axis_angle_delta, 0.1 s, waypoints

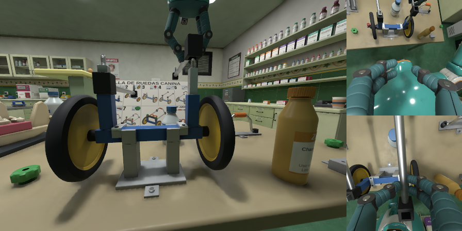R 484 -86 1173, 4 0 -100, -4 -100 0, 8, tips 0 -13 145, 12 12 146, -12 12 146. L 183 81 1335, 33 -39 -86, -22 -92 33, 26, tips 0 22 145, 12 -21 146, -12 -21 146. Base. Head -8 9. Camera 199 -13 1074, 98 -14 -15, -14 -99 0

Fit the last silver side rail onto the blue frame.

right position: 0.0 0.0 -1.3; rotation: -0.15 0.64 0.75 0.4; gripper: 0.0; thumb: 0.0 2.3 -1.2; index: 0.0 -1.9 -0.9; middle: 0.0 -1.7 -0.8
left position: -0.1 0.0 0.0; rotation: 0.81 -0.02 0.58 0.2; gripper: 2.7; thumb: 0.0 0.0 0.0; index: 0.0 0.0 0.0; middle: 0.0 0.0 0.0
base: 0.0 0.0 0.0
